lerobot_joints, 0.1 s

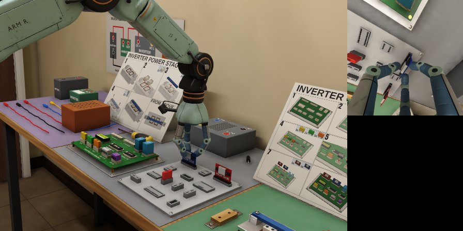R joints 5 48 71 1 53 -5, 600 -51 57, -1 0 -100, 100 -1 -1, 24, tips 0 -20 147, 17 10 146, -17 10 147. Torso joints 268. Base. Camera -107 -766 451, 64 72 -28, 75 -65 5
{"j1.pos": 4.7, "j2.pos": 48.2, "j3.pos": 70.8, "j4.pos": 0.9, "j5.pos": 53.0, "j6.pos": -4.6, "grip.pos": 17, "thumb_x.pos": 0.0, "thumb_y.pos": -20.1, "thumb_z.pos": 146.6, "index_x.pos": 17.2, "index_y.pos": 9.8, "index_z.pos": 146.4, "middle_x.pos": -17.1, "middle_y.pos": 9.6, "middle_z.pos": 146.7, "t1.pos": 267.9, "forward.pos": 0.0, "left.pos": 0.0, "turn_left.pos": 0.0}

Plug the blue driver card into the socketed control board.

{"j1.pos": 4.7, "j2.pos": 48.6, "j3.pos": 70.8, "j4.pos": 0.9, "j5.pos": 52.6, "j6.pos": -4.6, "grip.pos": 11, "thumb_x.pos": 0.0, "thumb_y.pos": -15.1, "thumb_z.pos": 146.6, "index_x.pos": 13.2, "index_y.pos": 7.8, "index_z.pos": 146.4, "middle_x.pos": -12.1, "middle_y.pos": 7.6, "middle_z.pos": 146.7, "t1.pos": 267.9, "forward.pos": -0.1, "left.pos": 0.0, "turn_left.pos": 0.0}
